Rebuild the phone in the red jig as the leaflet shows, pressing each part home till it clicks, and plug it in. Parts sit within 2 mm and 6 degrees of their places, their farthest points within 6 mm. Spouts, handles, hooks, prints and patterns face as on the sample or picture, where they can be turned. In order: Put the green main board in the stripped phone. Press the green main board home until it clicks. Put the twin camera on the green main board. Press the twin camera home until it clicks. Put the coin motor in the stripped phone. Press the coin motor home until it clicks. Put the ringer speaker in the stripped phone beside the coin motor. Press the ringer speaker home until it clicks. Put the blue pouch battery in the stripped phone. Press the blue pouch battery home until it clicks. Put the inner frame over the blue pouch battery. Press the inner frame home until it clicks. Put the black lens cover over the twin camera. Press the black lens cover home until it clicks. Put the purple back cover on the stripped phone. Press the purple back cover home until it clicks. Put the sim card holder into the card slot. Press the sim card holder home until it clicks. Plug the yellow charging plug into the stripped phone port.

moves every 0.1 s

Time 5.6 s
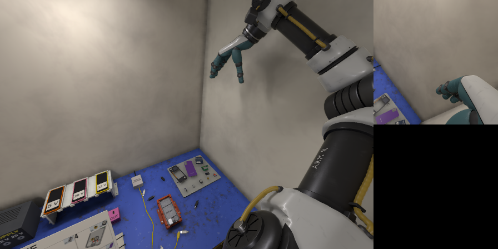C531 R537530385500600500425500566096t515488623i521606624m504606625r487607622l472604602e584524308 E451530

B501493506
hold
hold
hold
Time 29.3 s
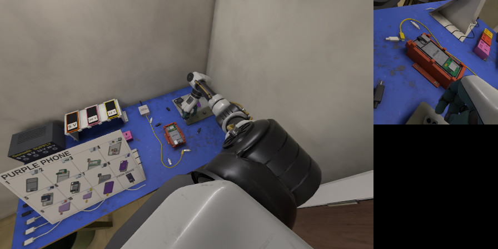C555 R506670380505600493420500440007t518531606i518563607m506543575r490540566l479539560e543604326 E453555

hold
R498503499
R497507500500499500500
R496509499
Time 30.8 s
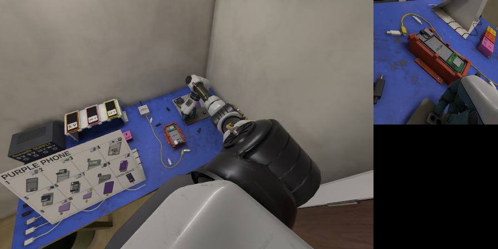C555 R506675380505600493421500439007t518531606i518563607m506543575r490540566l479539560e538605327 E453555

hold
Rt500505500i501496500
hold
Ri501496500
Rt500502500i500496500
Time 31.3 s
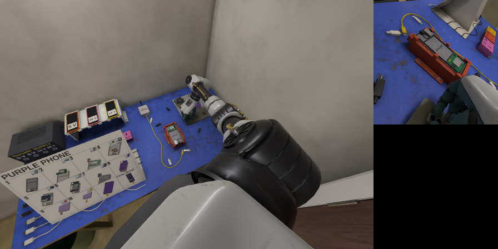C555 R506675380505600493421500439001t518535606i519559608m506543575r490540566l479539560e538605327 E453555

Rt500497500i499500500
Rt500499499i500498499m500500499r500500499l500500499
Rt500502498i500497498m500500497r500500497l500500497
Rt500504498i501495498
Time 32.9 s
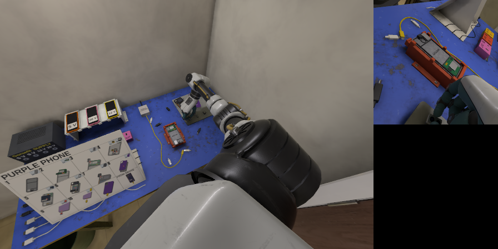C555 R505672380505600493421500439001t518534606i519557608m507544564r490541557l478541552e541605326 E453555

R488470490501502499500
R476472481501504498500r500502499
R463479474501506498500
R457489470501508498500
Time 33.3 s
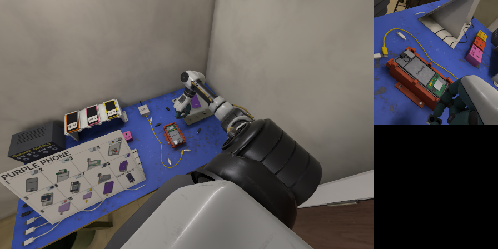C555 R495661372507600495417504444001t518534607i519557608m507545563r490543556l478541551e548606323 E453555

R454497468501508498500
R456501469501508498500
R462506474501507499500
R470511480501505499500
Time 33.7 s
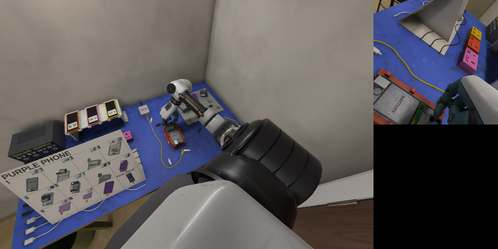C555 R480662362509599496412506453001t518535607i519557608m506545563r490543556l478541551e541615315 E453555

R481514487500503499500
R491513493
R498509497
R500504499
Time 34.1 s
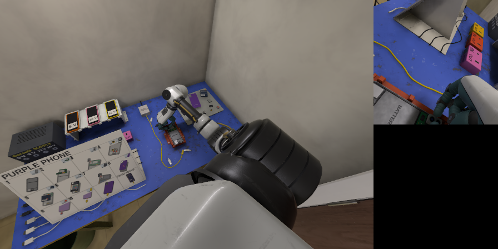C555 R475668359510599495411507455001t518535607i519557608m506545563r490543556l478541551e536619311 E453555

hold
hold
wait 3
R499498500
hold
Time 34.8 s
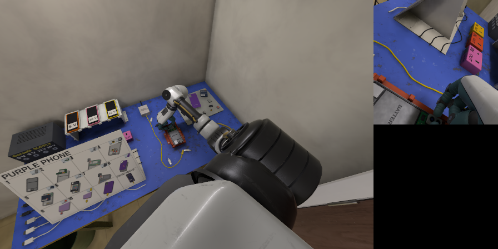C555 R475668359510599495411507455001t518535607i519557608m506545563r490543556l478541551e536619311 E453555

hold
R500499499
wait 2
R500501499501502500500
R500503499501504499500
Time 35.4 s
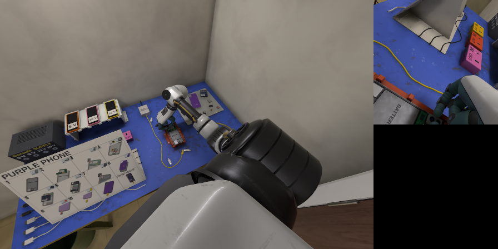C555 R475668359510599495411507455001t518535607i519557608m506545563r490543556l478541551e536619311 E453555

R499504499500504499500
R499503499
R499501499500501500500
hold
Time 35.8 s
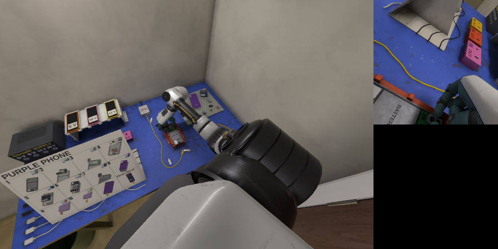C555 R475670359511599495409508459002t518534606i519557608m506545563r490543556l478541551e536619310 E453555

hold
Rt501503499i500497499
Rt500500501i500499500
Rt500498500i500502500
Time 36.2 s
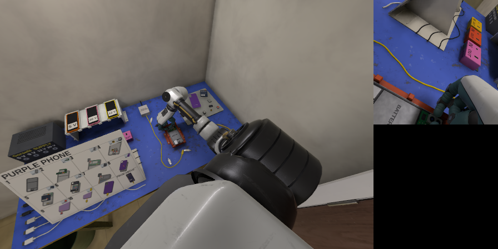C555 R475670359511599495409508459002t518534606i519557608m506545563r490543556l478541551e536619310 E453555

Rt500497500i500503500
hold
hold
R500498499
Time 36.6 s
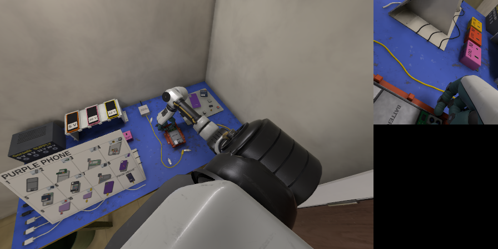C555 R475670359511599495409508459005t518533606i519560608m506545563r490543556l478541551e536619310 E453555

R500496499
R500494499
R500493499t500501500m500499504r500499502l500499502
R498493498500500501500i500501500m500500506r500498506l500499503
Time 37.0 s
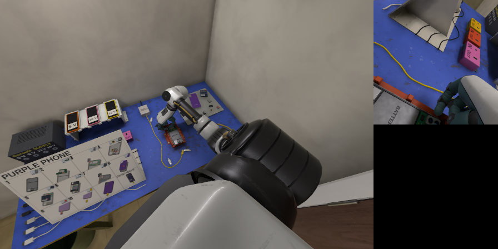C555 R475668359511599495409508459005t518532606i519560608m507544565r490542557l478541552e536619310 E453555

R495495497499500502500m500500506r500499504l500499503
R493498496498500503500i499501500m500500506r500497504l501498503
R493499496498500503500m500499505r500498504l501498503
R495499497m500499504l501498503
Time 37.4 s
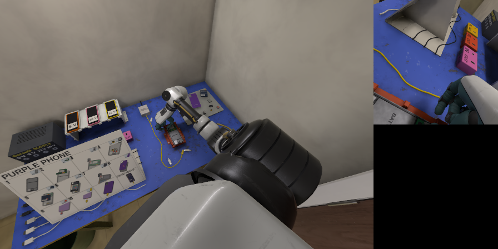C555 R472668358507599493409503459005t518533606i518562608m507543572r490539563l479539556e536619310 E453555

R497500498499500501500m500500502l500500502
R499501499m500500502r500500502l500500502
R500501499
R500503499r500501501
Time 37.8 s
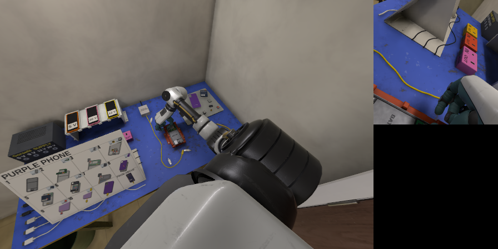C555 R472669358506599492409503459005t518533606i518562608m507543574r490539565l479538559e535619310 E453555

R500506499r500501501l500501501
R500507499
R500509499
R499511498
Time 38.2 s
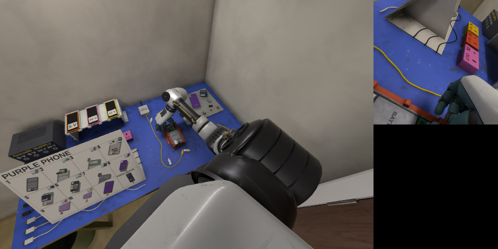C555 R472671359507600493409503459003t518534603i518562608m507543574r490540566l478539559e534619311 E453555

R499513498
R498514498
R498513497t498498505
Rt498497507
Rt497496508
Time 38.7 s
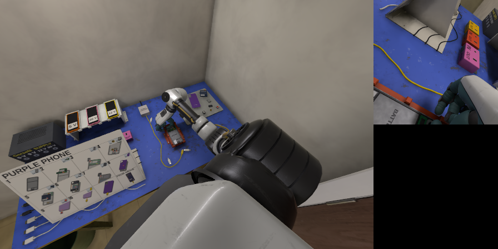C555 R472671360507600494409503459002t518535601i518562608m507543574r490540566l478539560e533619311 E453555

Rt497495508
R498513497t497495508
R498515497t497494509
R498517497
Rt496493510
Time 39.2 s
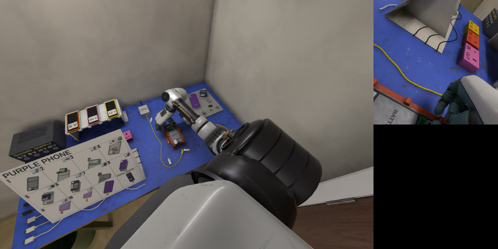C555 R471671360507600494409504459002t519535602i518562608m507543574r490540566l478539560e533619312 E453555

hold
R499511497t495492510
R499505497
R499500497t495492509
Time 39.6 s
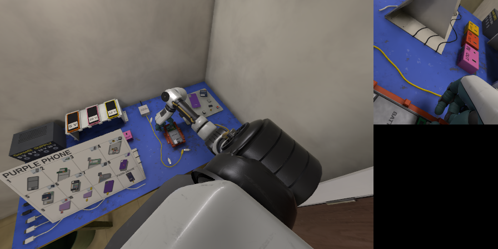C555 R471670360507600494409504459003t518534604i518562608m507543574r490540566l478539560e533619312 E453555

R500495498t495492508
R500491498
R501489499
R501489499t500497501
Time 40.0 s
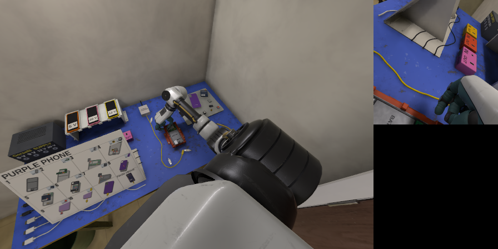C555 R472667358507599492409503459010t513527613i518562608m507543574r490540566l478539560e536619310 E453555

R500490499t503504496
R499494498t504506494
hold
hold
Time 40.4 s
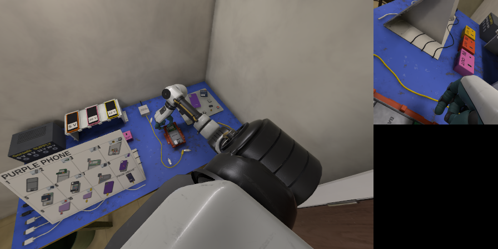C555 R472665358507599492409503459007t516531608i518562608m507543574r490540566l478539560e536619311 E453555

hold
R502494500500503500500t500500499i500501499
R506489502500506500500
R514488507501515500500
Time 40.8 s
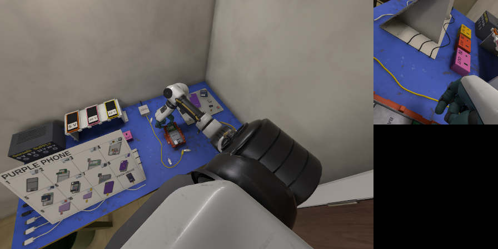C555 R474663359506599492407503465006t517532606i518562607m507543575r490540566l478539560e539618311 E453555

R523491512501524500500
R532494517500533501500
R538496520500539501500
R542498522500543501500
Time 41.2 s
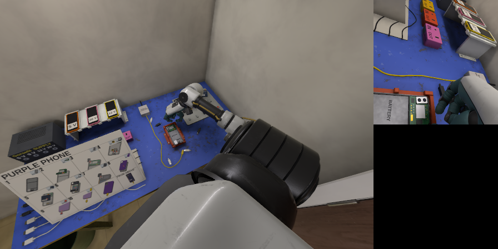C555 R486661366501600490401502511006t517532606i518563607m507543575r490540566l478539560e560611312 E453555

R542498522501545500500
R539498521501543500500
R536498520501541501500
R535499520501539501500
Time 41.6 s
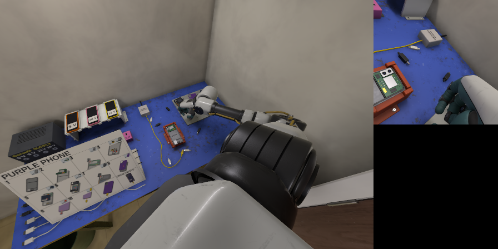C555 R502661375495600492424501565006t517532606i518563607m507543575r490540566l478539560e579597310 E453555

R534499520501539501500
R535499520500540500500
R538499521500542500500
R539500522501543500500
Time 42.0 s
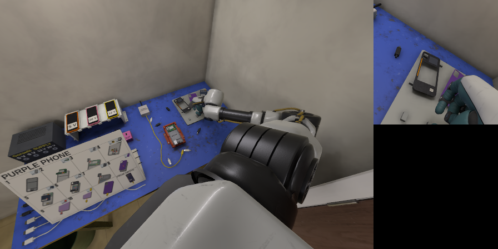C555 R516661384491600496469501595006t517532606i518563607m507543575r490540566l478539560e586590309 E453555

R540499523501544500500
R541500523501545499500
R540502523500545499500
R536508520500541499500
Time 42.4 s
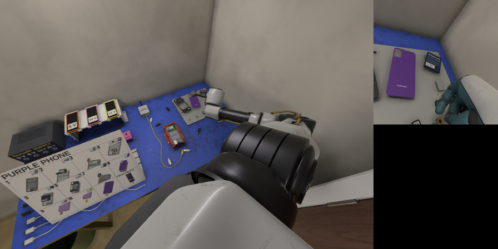C555 R533661393491600503528500596006t517532606i518563607m507543575r490540566l478539560e584594309 E453555

R528516515500532499500
R519521510500522499500
R509520504500512500500
R502514501500505500500
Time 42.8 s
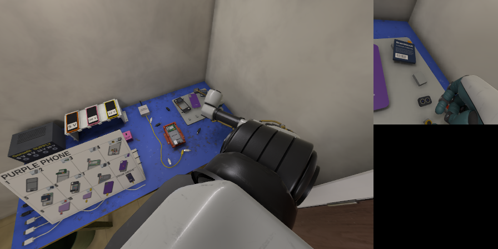C555 R540669397492600505553500585006t517532606i518563607m507543575r490540566l478539560e575605306 E453555

hold
hold
hold
R500503500
R502507500
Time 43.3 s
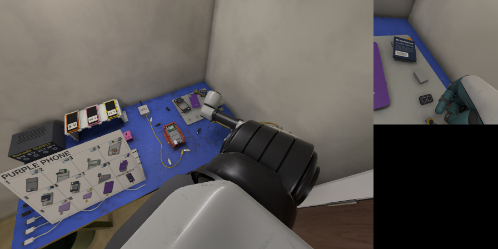C555 R540671397493600505553500585006t517532606i518563607m507543575r490540566l478539560e573607306 E453555

R502509500
R500508500
R499505500
R499502499
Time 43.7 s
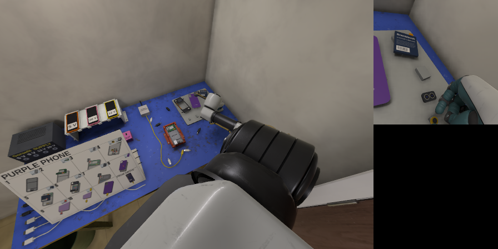C555 R540674398493600505553500585006t517532606i518563607m507543575r490540566l478539560e571609305 E453555

R499500499
hold
hold
hold
Rt500505500i500496500
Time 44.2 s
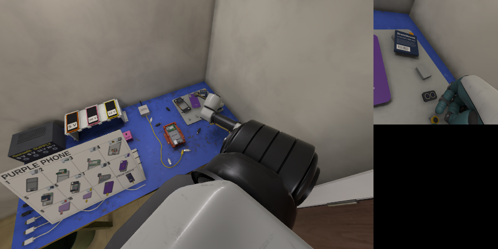C555 R540675398493600505553500585006t517532606i518563607m507543575r490540566l478539560e570609305 E453555

hold
Ri500496500
Ri500495500
hold
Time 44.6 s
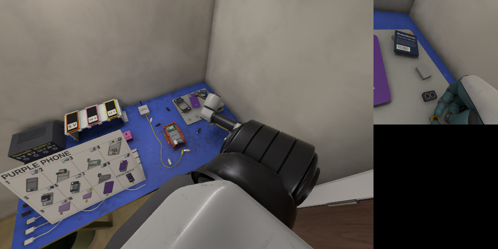C555 R540675398493600505553500585000t517536607i518558608m507543575r490540566l478539560e570609305 E453555

Rt500497499i500499499
Rt501501498i501498498m500500498r500500498l501500499
Rm500500497r500500497l501500497
Rt501504499i501496499m500500497
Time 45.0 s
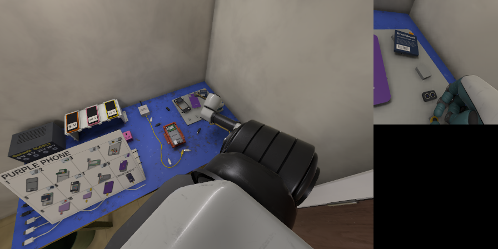C555 R540675398493600505553500585000t518535606i519557607m507543572r490540564l479539558e570609305 E453555

Rt500504498m500500497r500500497
Rt500505498i500495498m500500497r500500497l500500498
Rm500500497l501500498
Ri501495497m500500497r500500497l501501498
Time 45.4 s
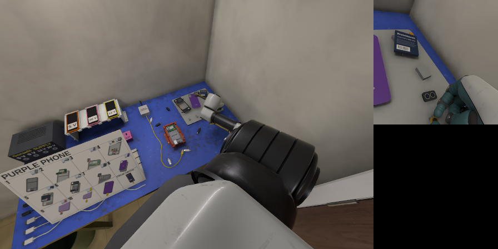C555 R540675398493600505553500585000t517535606i518557608m507543569r490540561l479539555e571609305 E453555

R500498499m500500497r500500497l500501498
R500493499m500500497l500500498
R499485499m500500497r500501498l500500498
R497475497500499500500t501504498m500500497l500501498
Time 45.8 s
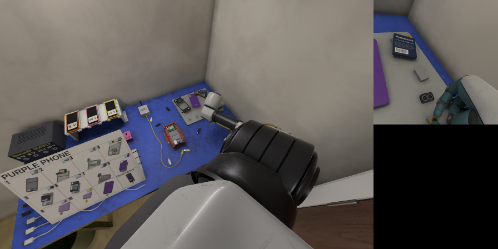C555 R541671397493600505553500585000t517535606i519557608m507543565r491541558l479540553e572607305 E453555

R493469492500496500500t501503499i500497499m500501498r499501499
R482470481499490500500t501502499i500498499m500501500r499501500l500501500
R471477469498484500500t500502499m500501502r499501501l500500502
R464487461498480501500i500497499m500500503r500501502
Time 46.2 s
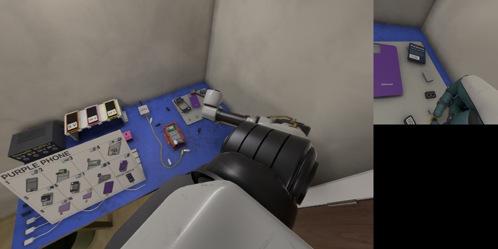C555 R532661388492600503539501592000t518535606i519557608m507544565r490542558l478541553e581598307 E453555

R462495457498478501500t500503499
R461499456498477501500t500504498i500496498m499500500r500501500l501500500
R460499457499477500500i501496498m500500499r500500499l500500499
R460500457499477501500t500505498m500501498r500501498l500500498
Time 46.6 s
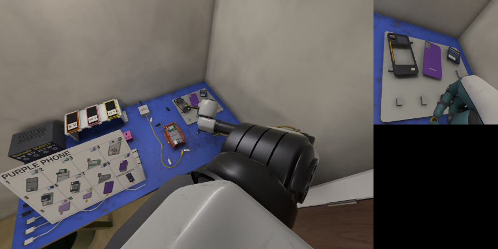C555 R517661371491600498508502600000t517535606i519557608m506544566r490542559l478541553e584601299 E453555

R459500457498477501500i501495497m500501498r500501498l500501498
R460500457498477500500m500501498r500501498
R459499458498478500500
R461500459498478500500m500500499
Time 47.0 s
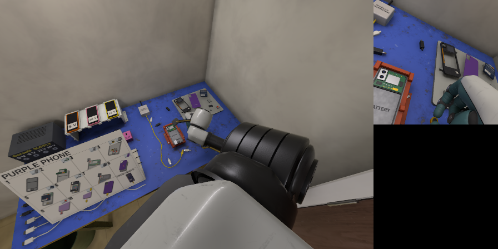C555 R504661356492599494481505598001t517535606i519556608m506545564r490543557l478542551e575615284 E453555

R463502461498479500500t501503498i501497498
R469508467499482500500t501502499i501498499m500499501r500499501l501499501
R476513475499487500500m500499503r500499502l501499502
R486515486499492500500i500498499r500499503
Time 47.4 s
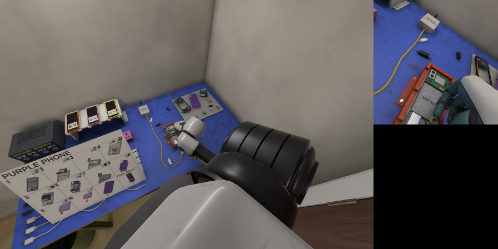C555 R491665342494599490457506590000t518535606i519556608m506544565r490542558l479541553e562625269 E453555

R493513494t500503499m500500503l500499502
R498508498
R499502500500500500500
hold
hold
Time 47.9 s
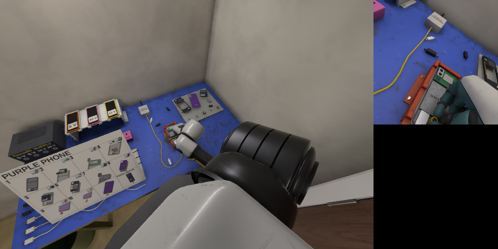C555 R490668341494599490455507589000t517535607i519557608m506544567r490542560l478540554e559626267 E453555

R499499499
hold
hold
hold
R499500500
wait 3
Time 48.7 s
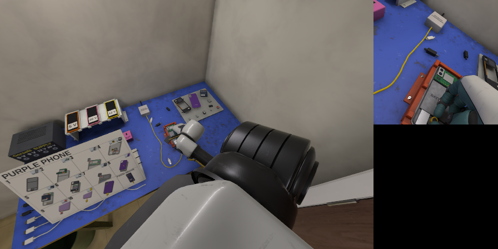C555 R490668341494599490455507589000t517535607i519557608m506544567r490542560l478540554e559626267 E453555

R498500500498500500500
R498502501496500501500
R499503501
R499503501
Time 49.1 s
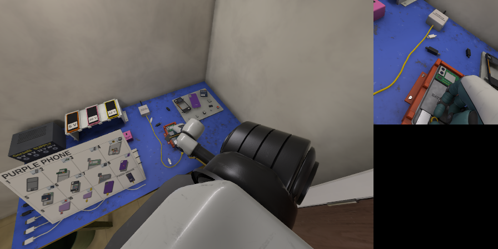C555 R490669341493599486455509589000t517535607i519557608m506544567r490542560l478540554e560625269 E453555

hold
hold
Rt500503498i500497499
R499500500
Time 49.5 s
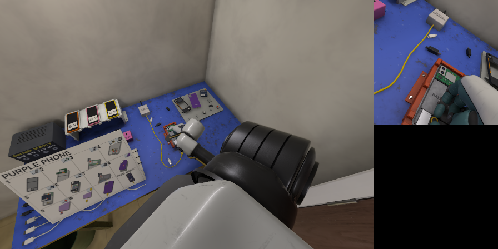C555 R490670341493599486455509589000t517535607i519556608m506544567r490542560l478540554e560625269 E453555

hold
Rt500502499i500499499
Rt500500501i500500499
Rt500498501i500502500
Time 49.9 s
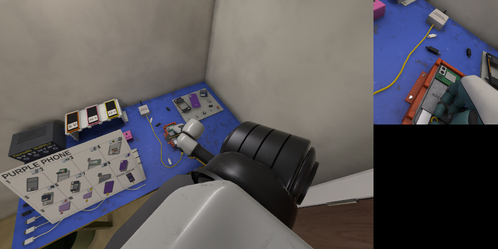C555 R490670341493599486455509589001t517535606i519557607m506544567r490542560l478540554e560625269 E453555

Rt500497501i500503500
hold
Rt500498500
R499498499t500498500
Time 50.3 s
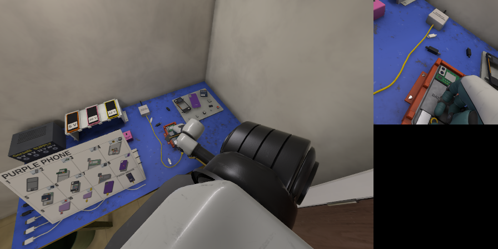C555 R490670341493599486455509589004t517533606i519559608m506544567r490542560l478540554e560625269 E453555

R499496499t500498500
R499494499i499501500m500500501r500500501
R499493500t500501500m500499504r500500502l500499502
R499494498m500499505r500500503l500499504
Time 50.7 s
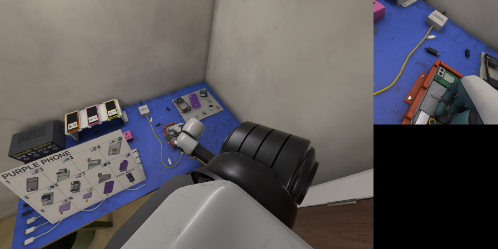C555 R490668341493599486455509589005t517532606i518560608m506544568r490542560l478540555e561625269 E453555

R501497494502500500500m500499504
R503499491504500500500m500500502r500500502l501500503
R503499490505500500500m500500502r500500502
R502499493
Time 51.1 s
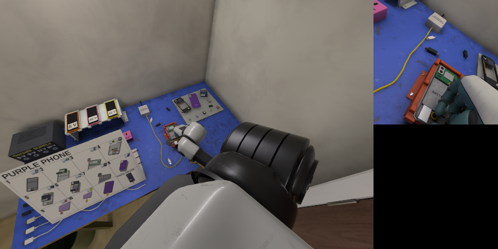C555 R491668338493599491455505589004t517533606i518561608m507543573r490542564l479539559e561625264 E453555

R500500496r500499501l500500501
R499501500r500499501
R499502500500500500500
R499504500r500499501
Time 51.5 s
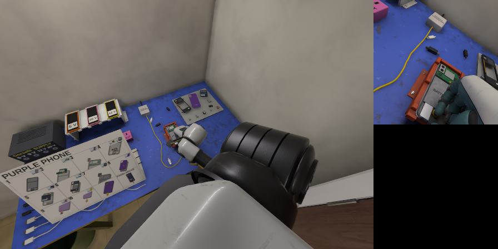C555 R492668338493599491455505589004t517533606i518561608m507543574r490541565l479539559e561625262 E453555

R499506499r500499501
R499508500
R499509499500500500500
R499511499
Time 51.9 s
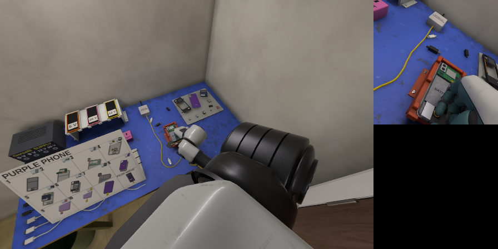C555 R491670338492599493455503589003t517533606i519559605m507543574r490540566l479539559e561625262 E453555

R499514498i499503503
R500516498
R500518497i498505507
R500519496i498506508
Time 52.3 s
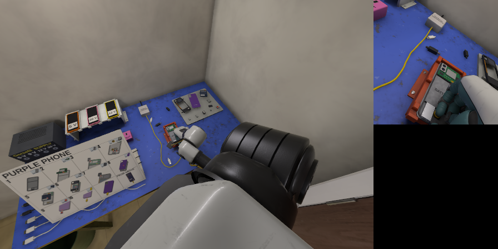C555 R491671340491599494455501589003t518533606i519557602m507543574r490540566l479539559e560625263 E453555

hold
Ri498508510
Ri497509511
Ri497510512
R501517495t500502499i497511512
R501511495
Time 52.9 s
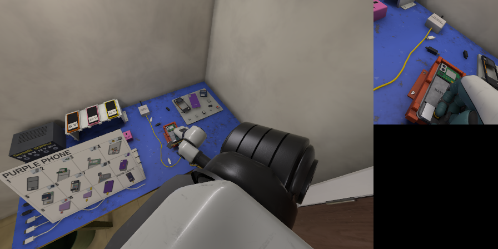C555 R490671340490599495455500589003t518532607i519557602m507543574r490540566l479539559e560625263 E453555

R501505496i497512512
R500498496i497512512
R500493497i497512510
R499490498t500499500i498512507
